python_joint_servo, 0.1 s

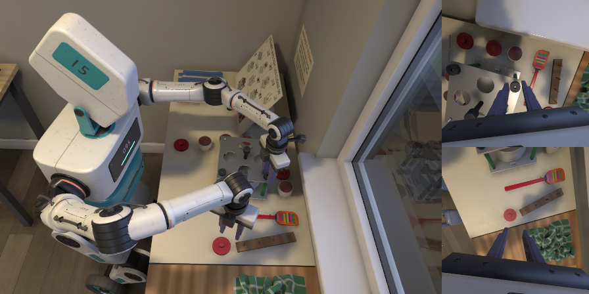R joints 127 18 -125 77 -50 80 145, 520 -120 193, 0 0 -100, 98 -17 0, 40. L joints 95 16 -81 54 88 -102 73, 597 145 152, 0 0 -100, 58 -82 0, 34. Torso joints 254. Base. Camera 558 -571 1172, -12 61 -78, 97 25 5
right.servo_j([2.215, 0.306, -2.180, 1.341, -0.880, 1.398, 2.526])
right.gripper.move(0.040)
left.servo_j([1.666, 0.281, -1.412, 0.935, 1.531, -1.775, 1.272])
left.gripper.move(0.034)
torso.move(0.254)
base.move(0.000, 0.000, 0.000)

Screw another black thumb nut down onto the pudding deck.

right.servo_j([2.214, 0.305, -2.180, 1.340, -0.880, 1.399, 2.526])
left.servo_j([1.660, 0.280, -1.399, 0.926, 1.525, -1.780, 1.455])
left.gripper.move(0.000)
